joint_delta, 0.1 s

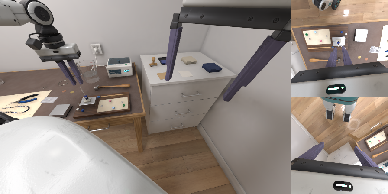R joints 134 2 -96 75 -46 97 -106, 369 51 309, 0 0 -100, 0 100 0, 128. L joints 31 121 -33 104 116 -86 44, 284 550 170, 0 0 -100, -74 67 0, 21. Torso joints 227. Camera 138 45 450, 60 40 -69, 55 -83 0

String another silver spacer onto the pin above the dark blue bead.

R500500500499500500500500 L487481494441487494470500
